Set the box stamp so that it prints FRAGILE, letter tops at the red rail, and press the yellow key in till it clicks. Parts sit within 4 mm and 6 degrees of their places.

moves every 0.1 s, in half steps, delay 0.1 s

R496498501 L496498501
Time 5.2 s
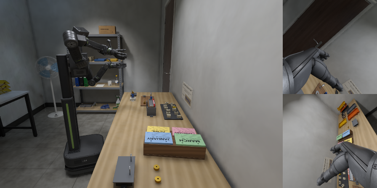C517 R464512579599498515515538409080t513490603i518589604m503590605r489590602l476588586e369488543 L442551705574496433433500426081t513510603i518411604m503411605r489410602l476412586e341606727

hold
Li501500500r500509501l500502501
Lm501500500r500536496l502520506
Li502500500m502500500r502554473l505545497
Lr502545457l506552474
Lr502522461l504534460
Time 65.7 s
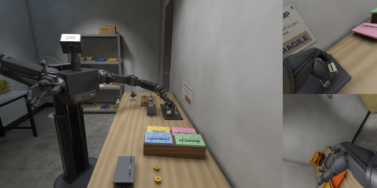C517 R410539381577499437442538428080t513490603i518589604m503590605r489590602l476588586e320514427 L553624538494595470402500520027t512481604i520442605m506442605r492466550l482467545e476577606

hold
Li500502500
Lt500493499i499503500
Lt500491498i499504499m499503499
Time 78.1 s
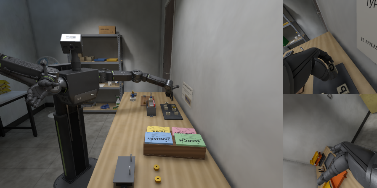C517 R410539381577499437442538428080t513490603i518589604m503590605r489590602l476588586e320513427 L571619604531595503509500400026t513481604i520442605m505442605r491464548l482465544e485562592

L450398477503540497500r500500502e449420592
L440424472503548497500t501496499
L435454469503552497500t501497499i500502499m500501499r500501502l501500501
L434480465503552497500m500501500l501500502
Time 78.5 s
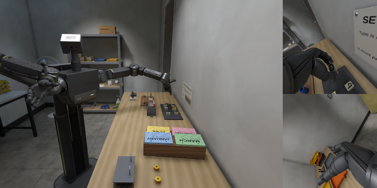C517 R410539381577498437442538428080t513490603i518589604m503590605r489590602l476588586e320513427 L565604601533594499490502400027t512481604i520442606m505441605r492465549l482466545e478550605

L438492464503554497500t500498500r500501502
L438498464503554495500t500494499i500503499m500502499
L438498464503554495500t501489498i499505499m500505498r500500499l500500499
L438498466505554494500r500500498l500500498
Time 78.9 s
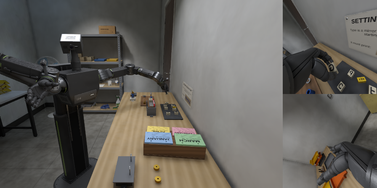C517 R410539381577499437442538428080t513490603i518589604m503590605r489590602l476588586e320513427 L555602595534594492463505407027t512482604i520442605m505441605r492466552l482466546e468553618

L438498466505554494500m500504499
L438498466505552494500t501491498r500500498l500500498
L439498468503552497500i500505499r500499498l500499498
L439498468503552497500e441536540
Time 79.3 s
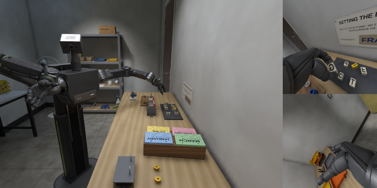C517 R410539381577499437442538428080t513490603i518589604m503590605r489590602l476588586e320513427 L546602589533593484438509422026t513480604i520442605m505442605r492466550l482466545e459560627

L439498468503554495500t500492498
L439498468505554494500m500503499r500499499
L439498468505554494500t500493499i499504499
L441498467505552494500t501493499
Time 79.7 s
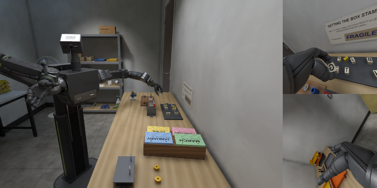C517 R410539381577499437442538428080t513490603i518589604m503590605r489590602l476588586e320513427 L536602584529593477419512443026t512481604i520442605m506442605r492465548l482465543e449565633

L441500467503552495500
L441500467503554497500
L441502467503554497500e450524514
L443512469505550496500
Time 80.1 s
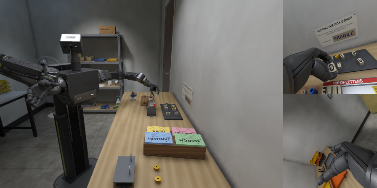C517 R410539381577499437442538428080t513490603i518589604m503590605r489590602l476588586e320513427 L527602578524593472406515468026t512481604i520442605m506442605r492464547l482465543e440569636

L448522471503544495500
L460536478501534498500
L473544485501524498500
L485540492
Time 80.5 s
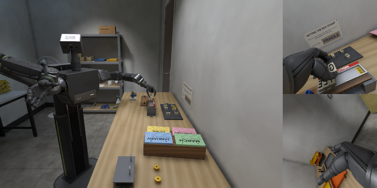C517 R410539381577499437442538428080t513490603i518589604m503590605r489590602l476588586e320513427 L519605573519593469402518493026t512481604i520442605m506442605r492464547l482465543e433572638

L493528496
L496516499
hold
L498502501
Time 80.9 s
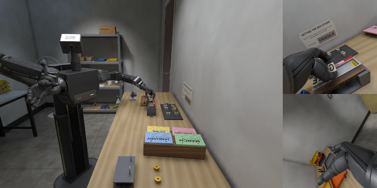C517 R410539381577499437442538428080t513490603i518589604m503590605r489590602l476588586e320513427 L517610572518593468402518499026t512481604i520442605m506442605r492464547l482465543e432572638

hold
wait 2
L499500504503498503500
L500502506504498505500
L500504506504498505500
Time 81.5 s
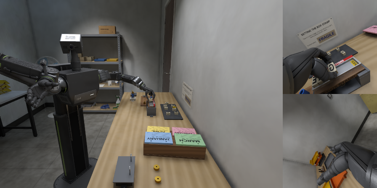C517 R410539381577499437442538428080t513490603i518589604m503590605r489590602l476588586e320513427 L517610572517593469402518498026t512481604i520442605m506442605r492464547l482465543e432572638

L500508506503498503500
L497508505
L497510503
L498508501500500508500
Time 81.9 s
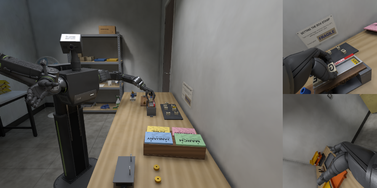C517 R410539381577499437442538428080t513490603i518589604m503590605r489590602l476588586e320513427 L518612573516594470401516498026t512481604i520442605m506442605r492464547l482465543e433571638

L500508500500500515500
L504506501500500523500
L506506500501500527500
L506504500500500523500
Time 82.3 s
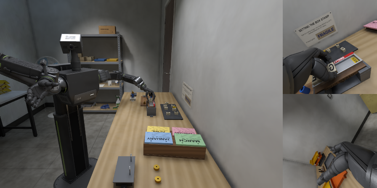C517 R410539381577499437442538428080t513490603i518589604m503590605r489590602l476588586e320513427 L518613573510595471400509498026t512480604i520442605m506441605r492464547l482465543e435570638

L502502501501500516500
L502500506
hold
hold
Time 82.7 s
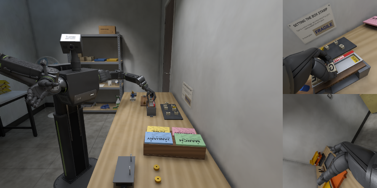C517 R410539381577499437442538428080t513490603i518589604m503590605r489590602l476588586e320513427 L518614574500596471400499498026t512481604i520442605m506441605r492464547l482465543e439568637

hold
L499500502
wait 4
Lt500494499i500503500
L498500501t500498500i500501500m500501500
Lt500501500i500499500m500499500
L498498501t500501500i500499500m500498500
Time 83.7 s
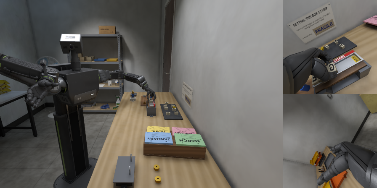C517 R410539381577499437442538428080t513490603i518589604m503590605r489590602l476588586e320513427 L518614574499596471400498498027t513481604i520442605m506441605r492464547l482465543e439568637

L498490501t500502500i500498500m500498500e496510501
L498478501t500502500i500497500m500497500e496508501
L501460502t500506500i500494500m500494500r500501501l500500501
L506450507500498500500t500505500r500501504l501502502
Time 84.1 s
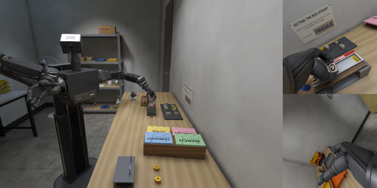C517 R410539381577499437442538428080t513490603i518589604m503590605r489590602l476588586e320513427 L518613574499596471400498497031t513483604i520439605m506439605r492464547l482465543e439569637

L524458524500490500500i500496500r500501503l500502504
L544478546500480500500r500501506l500501503
L567504568499470498500l500500502
L585524586499462498500r500501504l500500501
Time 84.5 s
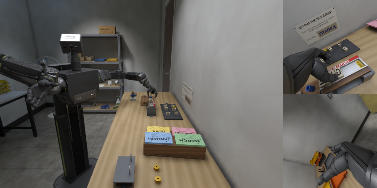C517 R410539381577499437442538428080t513490603i518589604m503590605r489590602l476588586e320513427 L521607577500596471400498493041t512488604i520434605m506434605r492466551l482467546e439568637

L597536597499456498500l500500501e533492486
L602542602499454498500l500500501
L603544604499454496500l500500501
L601544604501454496500l501500503
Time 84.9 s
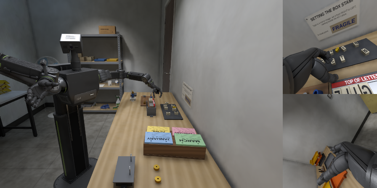C517 R410539381577499437442538428080t513490603i518589604m503590605r489590602l476588586e320513427 L536611591506595470404498472042t512488604i520434605m506434605r492467555l482467548e444567635

L597544599501456496500
L588544589501460498500
L567542568501468498500
L544538546501478498500
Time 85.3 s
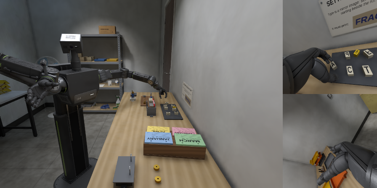C517 R410539381577499437442538428080t513490603i518589604m503590605r489590602l476588586e320513427 L551619607514595472413498451042t512488604i520434605m506434605r492467555l482467550e454563630

L522528527
L508518512
hold
hold
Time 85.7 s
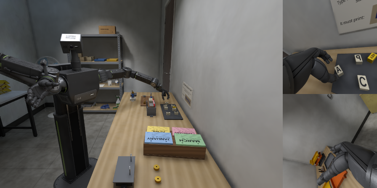C517 R410539381577499437442538428080t513490603i518589604m503590605r489590602l476588586e320513427 L557624612517595474418499443042t513488604i520434605m506434605r492467555l482467550e459561626

hold
hold
L503506495
L505514488
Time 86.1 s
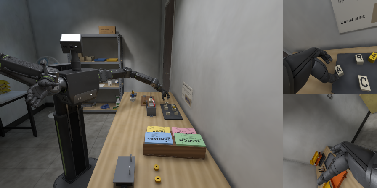C517 R410539381577499437442538428080t513490603i518589604m503590605r489590602l476588586e320513427 L557625613517595474418499443042t513488604i520434605m506434605r492467555l482467550e459561626

L508530485501500498500
L510542483t500497500i500503500m500503500
L507542488t500495500i500505500m500505500
L504532493t500495500i500505500
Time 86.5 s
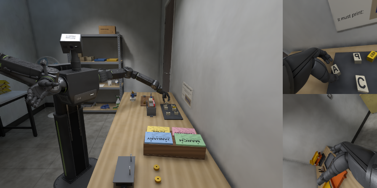C517 R410539381577499437442538428080t513490603i518589604m503590605r489590602l476588586e320513427 L559629610518595475418500443039t513487604i520435605m506435605r492467555l482467550e462561624

L499518496t500495500i500505500m500505500
Lt500496500
Lt500492499i499504499m499504499l500500499
Lt500499500i500501500m500502500
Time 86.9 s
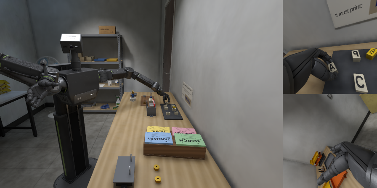C517 R410539381577499437442538428080t513490603i518589604m503590605r489590602l476588586e320513427 L559633610518595475418500443029t513482605i520440605m506440605r492467555l482467550e464561622

Lt500496499i500503499m500503499
L498498501t501489497i499507498m500506498r500500498l500500498
L498490501t501483496i499509498m499508498
L498480501t501485496m499507498r500500497l500500498
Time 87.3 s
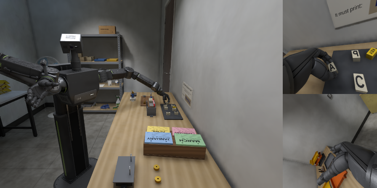C517 R410539381577499437442538428080t513490603i518589604m503590605r489590602l476588586e320513427 L559633610518595475418500443026t513480604i520442605m506442605r492467554l482467549e464561622

L498460501t501486497i499507499l501500498
L498444501t501488497i499506499m500505498r500500498
L498444499t501490498i500505499m500505499r500500498l500500498
L498456499t501492498m500504499r500500498l500500498
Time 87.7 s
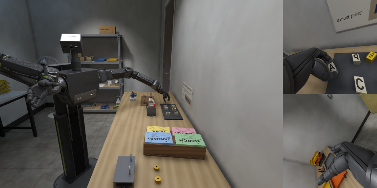C517 R410539381577499437442538428080t513490603i518589604m503590605r489590602l476588586e320513427 L559627610518595475418501443026t512480604i519442605m505442605r492467552l483467547e463561624

L498474501t501493498i500504499m500503499r500500498
L498486501t500494499r500499498l500499498
Lt500494499i499503499m500502499l500499499
hold
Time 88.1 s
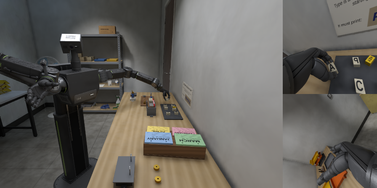C517 R410539381577499437442538428080t513490603i518589604m503590605r489590602l476588586e320513427 L559623610518595475418500443026t512481604i520442605m505442605r492466549l482466544e461560625

Lt501492499r499499499
Lt501491498i500504499m500504499l500499499
L498496499t501490498i500505499
L498488499m500505499r500499499
L494474495
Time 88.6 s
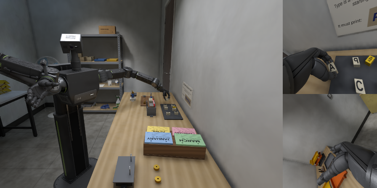C517 R410539381577499437442538428080t513490603i518589604m503590605r489590602l476588586e320513427 L559623610518595475418500443026t512480604i520442605m505441605r491465548l482465543e461560625

L483446484501506498500t501491498r500499499
L468420470501512498500m500504499
L448404450503520495500t501492499
L431402434502526493500i499504500
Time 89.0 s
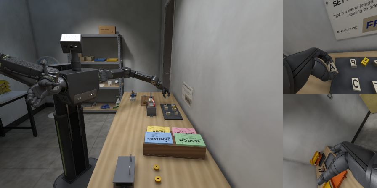C517 R410539381577499437442538428080t513490603i518589604m503590605r489590602l476588586e320513427 L557615607518595475416502446026t512480604i520442605m506441605r492464547l482465543e458561627

L415418420504534491500t501493499
L405438409503538489500m500503499
L399464402503542489500t501495499i500503499m500502499r500500501l500500501
L394482397503542489500t500496499i500502499r500500502l500501502
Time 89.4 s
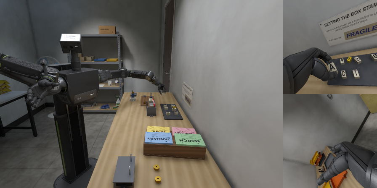C517 R410539381577499436442538428080t513490603i518589604m503590605r489590602l476588586e320513427 L545603594519595474408507461026t512481605i520442606m506442605r492464547l482465543e449563633

L393492396503544489500t500497499m500501499r500501503
L392496394503544489500t500497500i500501500m500501500r500501503l501501502
L398500400503542489500t500494499i500503500m500502500e466514512
L408508412502538491500t501490498i500504499m499504499r500499500e470516511
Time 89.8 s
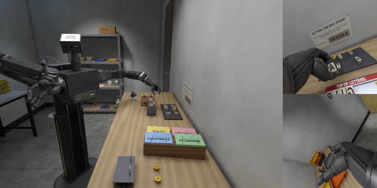C517 R410539381577499436442538428080t513490603i518589604m503590605r489590602l476588586e320513427 L529601578519594472403514483028t512481605i520441605m506441605r492465550l482466545e441566636

L431528434500528494500t501491498r500499498l500499499
L454546457499518496500t501493499
L474550476499510498500t501494499l500500499
L487542489500506500500i499504500
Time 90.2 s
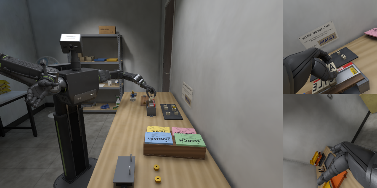C517 R410539381577499437442538428080t513490603i518589604m503590605r489590602l476588586e320513427 L519606568518594470402518497026t512481604i520442605m505441605r492464549l482465545e438568637

L493526496
L496514499t500494499
Lm500503500r500500501
Lt500496499i500503499m501502500r500501501l500500501
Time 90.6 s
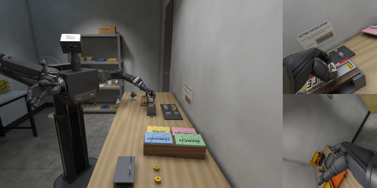C517 R410539381577499437442538428080t513490603i518589604m503590605r489590602l476588586e320513427 L518610567518594470402518499027t513481605i520442606m505442605r492465549l482466545e438567637

Lt500497499i500502499r500501502
Lm500501499r500501502l500501502
Lt500497500i500501500r500500502
L497500505498500499500t500494499i500502500m500502499
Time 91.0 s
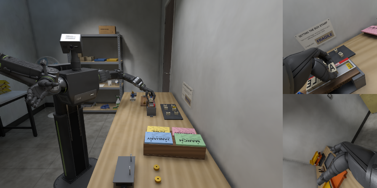C517 R410539381577499437442538428080t513490603i518589604m503590605r489590602l476588586e320513427 L518610567518594470402518499027t512482604i520442605m505442605r492466551l482466546e438567637

L498504509495502497500t501490498i500504499m500504499r499500500
L499508511r500500498l501499498
L498510509t501492499
L495510506
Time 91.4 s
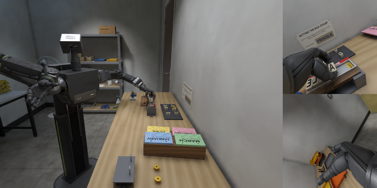C517 R410539381577499437442538428080t513490603i518589604m503590605r489590602l476588586e320513427 L518611568518593468402519499026t512480604i520442605m506441605r492466551l482466546e436568638

L494508502t500493499r500499498
L496508501500500508500
L502508501500500515500t500494499i499503500m500503500r500499500
L506508500500500523500t501495499m500502500r500500501l500500501
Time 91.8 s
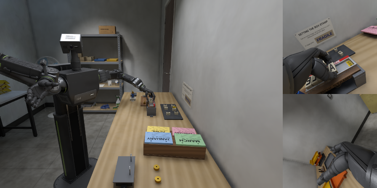C517 R410539381577499437442538428080t513490603i518589604m503590605r489590602l476588586e320513427 L517613569517593468402517499026t512481605i520442605m506442605r492465549l482466545e436568638

L508506500499500527500t501496500i499502500
L506504500500500523500t501497499r500501502l500501502
L503502503501500516500m500502499
L501500504t500497499m500501499r500501502l500501502
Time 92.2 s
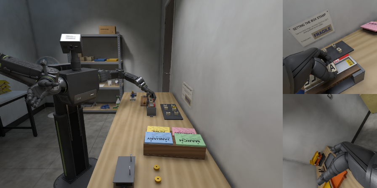C517 R410539381577499437442538428080t513490603i518589604m503590605r489590602l476588586e320513427 L518614569505594468400505499027t513481605i519442606m506442606r492465551l482466546e440566637

L500500506t500498500i500501500r500500502
Lt500495500i500502500m500502500
Lt500493499i500503499m500503499r499500500
Lr500500498l500499499
Lt500495499m500502499
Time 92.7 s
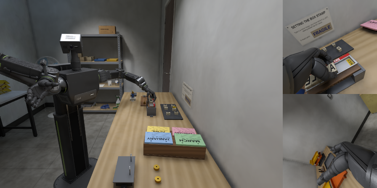C517 R410539381577499437442538428080t513490603i518589604m503590605r489590602l476588586e320513427 L518614569502595468400502499027t513481605i520442606m506442605r492466553l482467548e441565637

Lt500496500i500502500r500500499
hold
Lt500497500i500501500m500501500
Lt500499500
L498500501t500500499i500499500m500499500
